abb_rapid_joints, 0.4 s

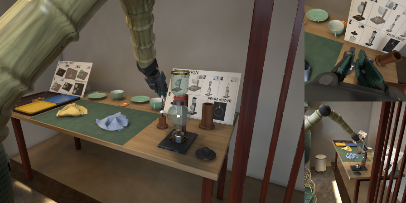R joints 137 3 35 96 89 20 75, 884 115 200, 66 27 -71, 38 -92 1, 12. Torso joints 519. Base. Camera 207 -612 473, 61 73 -31, 77 -64 -1
MoveAbsJ [137.4,2.7,35.5,96.0,88.6,20.2,75.2], vmax, fine, tool0;
g_MoveTo 12.4;
Set_torso [518.9];
Set_base [0.0,0.0,0.0];

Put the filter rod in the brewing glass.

MoveAbsJ [140.1,8.0,41.0,94.4,101.0,27.3,60.0], vmax, fine, tool0;
g_MoveTo 0.0;
Set_base [0.1,0.0,0.0];
